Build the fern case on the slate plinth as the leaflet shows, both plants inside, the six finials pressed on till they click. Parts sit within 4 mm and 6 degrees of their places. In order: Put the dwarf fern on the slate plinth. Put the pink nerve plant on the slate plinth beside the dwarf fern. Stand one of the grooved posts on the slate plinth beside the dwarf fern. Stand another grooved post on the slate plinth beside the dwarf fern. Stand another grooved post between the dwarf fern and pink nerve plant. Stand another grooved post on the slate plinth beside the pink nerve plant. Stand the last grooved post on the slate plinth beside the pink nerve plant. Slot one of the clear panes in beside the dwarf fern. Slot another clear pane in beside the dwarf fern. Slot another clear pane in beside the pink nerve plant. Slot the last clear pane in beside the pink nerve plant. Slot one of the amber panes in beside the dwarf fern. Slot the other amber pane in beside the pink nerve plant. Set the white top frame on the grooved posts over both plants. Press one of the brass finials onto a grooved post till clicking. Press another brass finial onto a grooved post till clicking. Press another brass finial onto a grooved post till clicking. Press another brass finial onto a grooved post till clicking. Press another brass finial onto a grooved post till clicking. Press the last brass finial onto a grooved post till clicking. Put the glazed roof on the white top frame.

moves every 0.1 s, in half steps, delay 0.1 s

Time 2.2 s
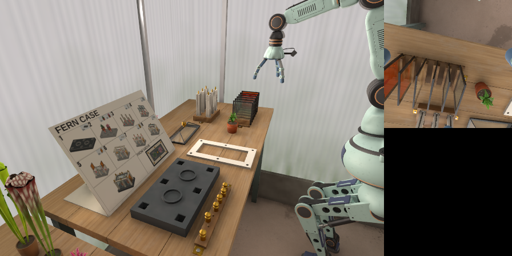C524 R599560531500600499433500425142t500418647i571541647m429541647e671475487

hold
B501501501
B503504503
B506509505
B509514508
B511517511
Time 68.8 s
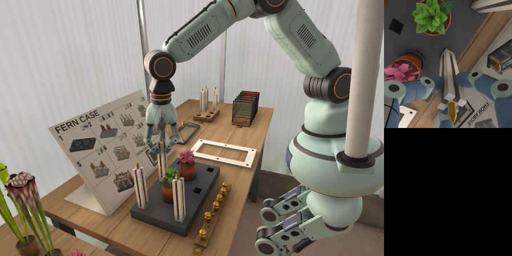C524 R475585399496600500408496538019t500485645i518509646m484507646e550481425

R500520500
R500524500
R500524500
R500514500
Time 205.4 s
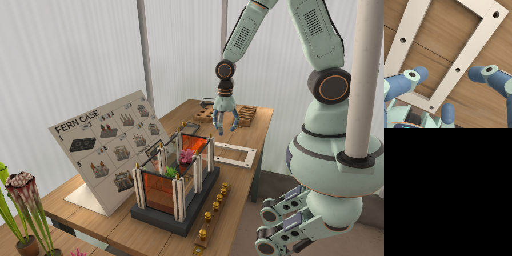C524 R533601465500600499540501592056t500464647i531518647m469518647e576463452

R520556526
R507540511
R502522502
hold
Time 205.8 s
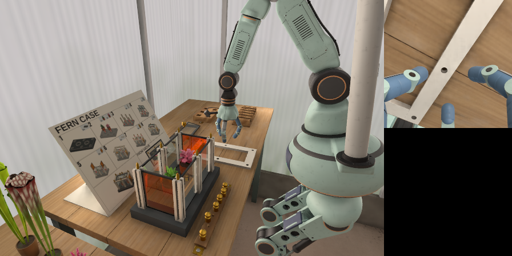C524 R536612470501600499540500592056t500464647i531518647m469518647e568469458

R500500500
hold
R500502500
R500518500
R500534500500502502500
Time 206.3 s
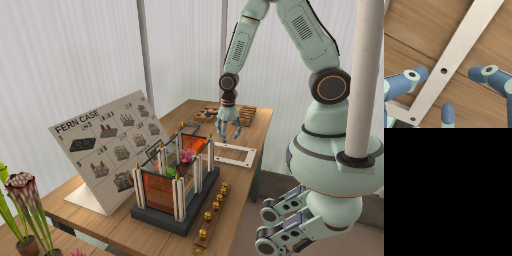C524 R536613470501600500540500592056t500464647i531518647m469518647e567469458

R500542500
R500540500
R500524500
hold
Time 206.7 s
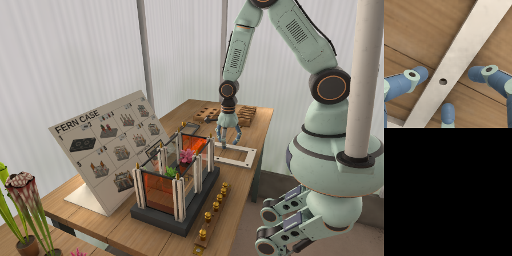C524 R536621470500600500541500591056t500464647i531518647m469518647e560475461

Rt500507500i495497500m505497500
Rt500513500i490494500m510494500
Rt500513500i490494500m510494500
Rt500512500i490494500m510494500
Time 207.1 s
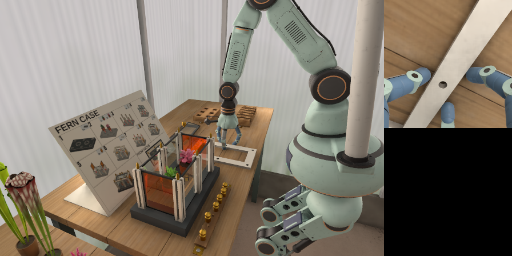C524 R536621470500600500541500591047t500470647i527516647m472516647e560475461

Rt500506498i496497498m504497498
Rt500514493i487490493m512491493
Rt500522489i479485487m521485487
Rt500524488i479483486m521484487
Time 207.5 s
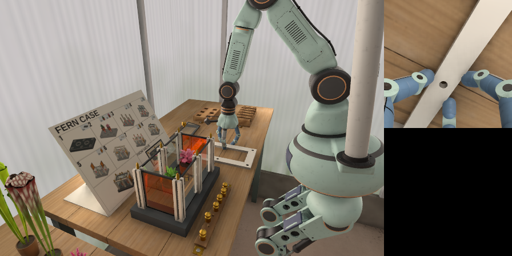C524 R536621470500600499541501591036t500473648i520514646m479514646e560475461

R500500500t500525489i482485488m518485489
R500490500i489486492m511486492
R500480500i492485494m508485494
R500472500i495485494m505485494
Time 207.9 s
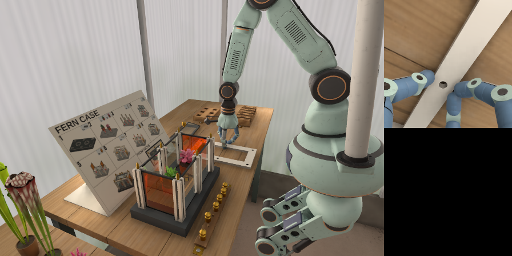C524 R536621470500600500541500591021t500473647i507513641m493513641e560475461

R500474500
R500482500i496483494m504484494
hold
Rm504483494
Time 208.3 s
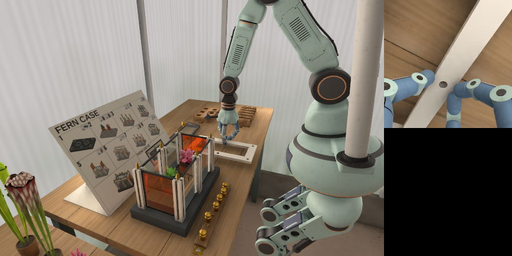C524 R536616470500600500541500591021t500473647i506513641m493513641e564471459

hold
R500496500t500525488i497482494m503482494
R500478500
R500456500
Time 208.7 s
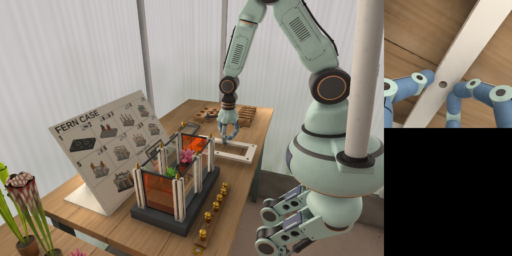C524 R536616470500600500541500591021t500473647i506512641m493512641e565471459

R500426498i499482494m502482494
R498402496500498500500
R491392489500494500500
R482394480498488500500t500526488i500482495m500482495
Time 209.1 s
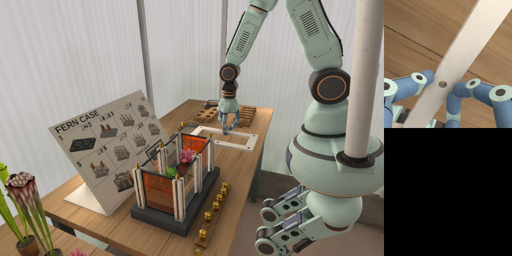C524 R536601470500600500540500592021t500473647i506512641m493512641e577463454

R467404467498478500500
R456420456500470500500
R448440447500466500500i502481495m499481495
R447462443500464500500
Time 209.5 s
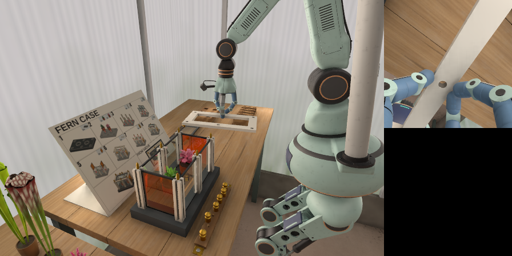C524 R530579463500600500525500597021t500473647i506512641m493512641e591457447

R445478443500462502500
R445486441498462502500t500527487i503481496m498481495
R447490443498464500500
R445490443500462502500i504481496m497481496
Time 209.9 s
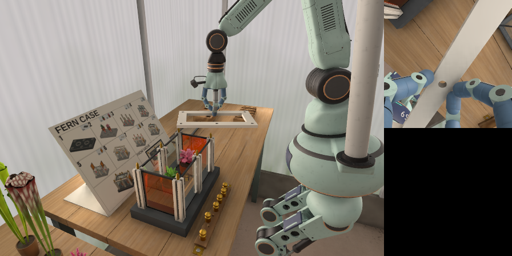C524 R518573450499600500497500600020t500472647i506512641m493512641e587458445

R447490443500464502500
R449490443498464502500
R449490443498464502500
R447490443500464502500
